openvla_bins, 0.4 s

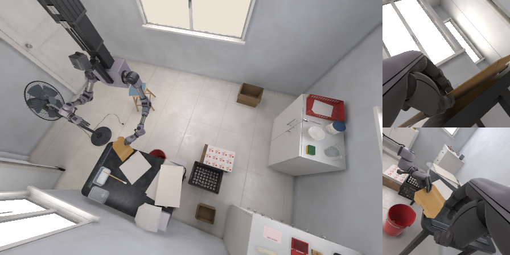R -1098 -36 1506, 31 52 80, 78 33 -52, 30, tips 15 24 125, 23 70 125, 5 70 125, -11 40 66, -27 38 60. L -738 185 1607, -57 75 34, 47 -4 88, 0, tips 15 -39 123, 21 -52 125, 5 -52 125, -11 -40 60, -27 -38 55. Base. Camera 2296, -6 -39 -92

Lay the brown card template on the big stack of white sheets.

128 128 128 128 128 128 81 128 128 128 128 128 128 128 128 128 128 128 128 128 128 128 129 105 88 129 129 128 1 128 128 128 127 129 127 128 129 128 128 127 126 128 127 126 128 128 128
